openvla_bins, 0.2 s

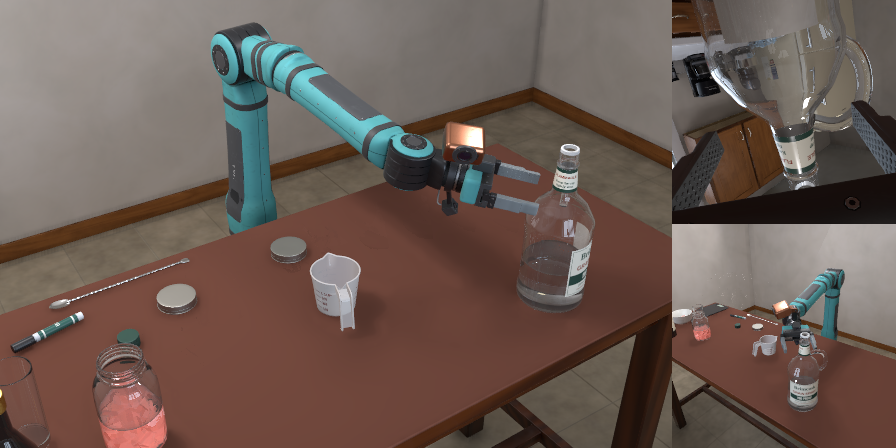R 347 -56 1467, 96 25 -11, 22 -51 83, 104. Camera 1892, -2 -84 -53

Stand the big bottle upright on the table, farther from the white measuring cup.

109 118 127 128 128 128 242
